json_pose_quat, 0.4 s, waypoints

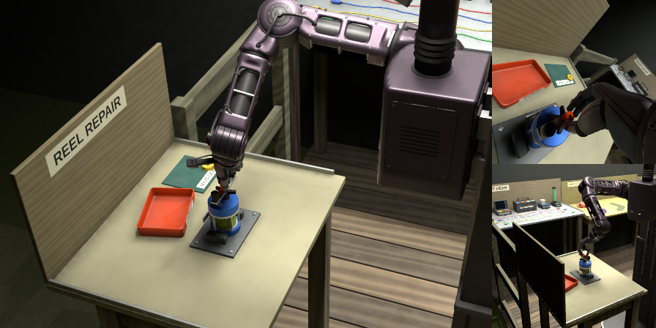R 473 -11 132, 0 0 -100, 50 -86 0, 14, tips 12 26 105, 20 53 105, 5 52 105, -8 34 55, -18 33 50. Base. Camera -99 1067 1075, 35 -73 -59, -92 -39 -6
{"arm": {"position": [0.473, -0.011, 0.132], "rotation": [0.001, 0.965, 0.261, 0.000], "gripper": 0.014, "thumb": [0.012, 0.026, 0.105], "index": [0.020, 0.053, 0.105], "middle": [0.005, 0.052, 0.105], "ring": [-0.008, 0.034, 0.055], "little": [-0.018, 0.033, 0.050]}, "base": [0.000, 0.000, 0.000]}

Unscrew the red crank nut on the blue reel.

{"arm": {"position": [0.474, -0.012, 0.132], "rotation": [0.000, 0.969, 0.247, 0.000], "gripper": 0.000, "thumb": [0.013, 0.034, 0.103], "index": [0.020, 0.051, 0.105], "middle": [0.005, 0.048, 0.105], "ring": [-0.008, 0.034, 0.054], "little": [-0.017, 0.033, 0.050]}}
